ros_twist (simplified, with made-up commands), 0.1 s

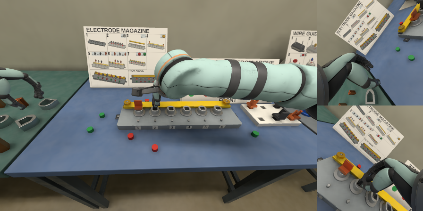R 615 -14 88, 15 14 -98, 99 1 15, 23, tips 13 21 104, 17 56 106, 3 57 105. L 563 342 137, 0 0 -100, -98 21 0, 35, tips 13 -15 105, 17 -63 106, 4 -63 105. Base. Head -3 18. Camera 294 -4 341, 76 -5 -65, -5 -100 2

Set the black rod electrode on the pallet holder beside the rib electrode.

right_twist: {linear: {x: 0.000, y: 0.000, z: -0.020}, angular: {x: 0.00, y: 0.00, z: 0.00}}
right_gripper: {position: 0.008}
right_thumb: {thumb_x: 0.000, thumb_y: 0.000, thumb_z: 0.000}
right_index: {index_x: 0.000, index_y: 0.000, index_z: 0.000}
right_middle: {middle_x: 0.000, middle_y: 0.000, middle_z: 0.000}
left_twist: {linear: {x: 0.000, y: 0.000, z: 0.000}, angular: {x: 0.00, y: 0.00, z: 0.00}}
left_gripper: {position: 0.035}
left_thumb: {thumb_x: 0.000, thumb_y: 0.000, thumb_z: 0.000}
left_index: {index_x: 0.000, index_y: 0.000, index_z: 0.000}
left_middle: {middle_x: 0.000, middle_y: 0.000, middle_z: 0.000}
cmd_vel: {linear: {x: 0.000, y: 0.000}, angular: {z: 0.00}}
head: {pan: 0.00, tilt: 0.00}
